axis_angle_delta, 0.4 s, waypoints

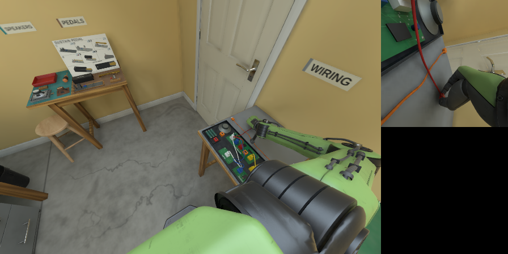R 367 -650 15, -3 -67 -74, 100 -6 0, 1, tips 15 37 124, 17 61 127, 6 43 70, -10 40 62. Base. Head -29 52. Camera 116 -36 656, 55 -30 -78, -48 -88 0

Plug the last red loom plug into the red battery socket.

position: -0.2 0.0 1.9; rotation: 0.50 0.86 -0.08 0.2; gripper: 0.0; thumb: 0.2 1.1 -0.3; index: 0.1 -1.5 -0.5; middle: 0.0 0.0 -0.5; ring: 0.0 0.1 -0.5
base: 0.0 0.0 0.0
